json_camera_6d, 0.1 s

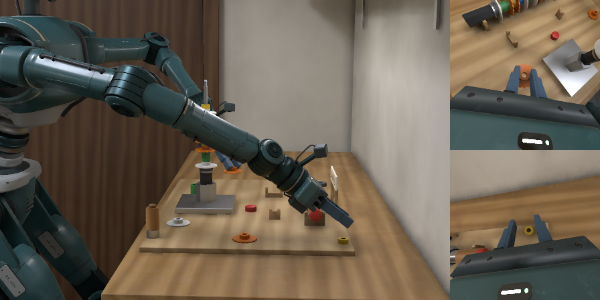R 247 141 1399, 79 60 13, 3 18 -98, 37. L 20 39 1830, 45 80 -39, -76 12 -64, 21. Base. Camera 453, 0 -98 -18
{"right": {"position": [0.247, 0.141, 1.399], "rotation": [0.614, -0.779, -0.123, 0.031, 0.180, -0.983], "gripper": 0.037}, "left": {"position": [0.020, 0.039, 1.830], "rotation": [0.465, -0.586, -0.664, -0.763, 0.116, -0.636], "gripper": 0.021}, "base": [0.000, 0.000, 0.000]}

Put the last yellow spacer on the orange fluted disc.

{"right": {"position": [0.246, 0.141, 1.400], "rotation": [0.615, -0.779, -0.122, 0.032, 0.179, -0.983], "gripper": 0.037}, "left": {"position": [0.006, 0.000, 1.804], "rotation": [0.464, -0.583, -0.668, -0.764, 0.119, -0.634], "gripper": 0.000}, "base": [0.000, 0.000, 0.000]}
